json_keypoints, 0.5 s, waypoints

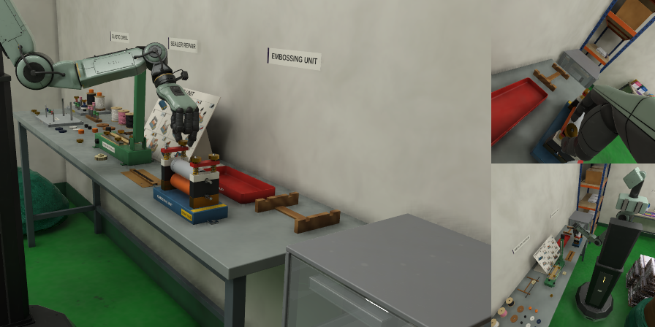R 374 510 184, 0 0 -100, 99 11 0, 22, tips 20 27 148, 20 85 150, 8 53 90, -13 49 80. Base. Camera 1737 -220 534, -79 55 -26, 57 82 3
{"arm": {"points": [374.0, 510.2, 304.2, 353.4, 507.7, 184.1, 395.5, 512.5, 184.3], "thumb": [20.0, 27.4, 148.2], "index": [19.5, 85.0, 150.3], "middle": [8.3, 52.6, 89.9], "ring": [-13.3, 48.5, 79.7]}, "base": [0.0, 0.0, 0.000]}

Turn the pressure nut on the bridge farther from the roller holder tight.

{"arm": {"points": [339.5, 487.5, 304.7, 319.1, 485.0, 184.6, 360.8, 489.8, 184.7], "thumb": [20.0, 27.2, 148.2], "index": [19.1, 84.5, 149.9], "middle": [8.3, 52.6, 89.5], "ring": [-13.3, 48.5, 79.8]}, "base": [-0.1, 0.0, 0.000]}
